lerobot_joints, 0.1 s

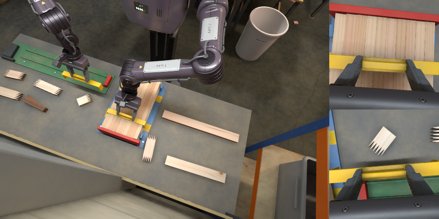R joints 111 67 -124 128 -66 -15 -33, 409 -267 154, 25 1 -97, 0 -100 -1, 69. L joints 89 16 -113 100 -60 -32 -9, 496 3 90, 45 -4 -89, -1 -100 4, 70. Torso joints 797. Base. Camera 745 233 933, -38 -7 -92, -33 94 6
{"right_j1.pos": 110.8, "right_j2.pos": 67.2, "right_j3.pos": -123.9, "right_j4.pos": 128.5, "right_j5.pos": -65.9, "right_j6.pos": -14.9, "right_j7.pos": -32.5, "right_grip.pos": 63, "left_j1.pos": 88.6, "left_j2.pos": 15.7, "left_j3.pos": -113.1, "left_j4.pos": 99.6, "left_j5.pos": -60.0, "left_j6.pos": -31.7, "left_j7.pos": -9.1, "left_grip.pos": 63, "t1.pos": 797.0, "forward.pos": 0.0, "left.pos": 0.0, "turn_left.pos": 0.0}

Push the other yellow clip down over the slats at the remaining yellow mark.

{"right_j1.pos": 110.8, "right_j2.pos": 66.3, "right_j3.pos": -123.6, "right_j4.pos": 128.4, "right_j5.pos": -66.3, "right_j6.pos": -14.6, "right_j7.pos": -31.7, "right_grip.pos": 54, "left_j1.pos": 87.8, "left_j2.pos": 17.5, "left_j3.pos": -115.0, "left_j4.pos": 99.2, "left_j5.pos": -59.7, "left_j6.pos": -31.5, "left_j7.pos": -10.7, "left_grip.pos": 54, "t1.pos": 796.1, "forward.pos": 0.1, "left.pos": -0.2, "turn_left.pos": 0.0}
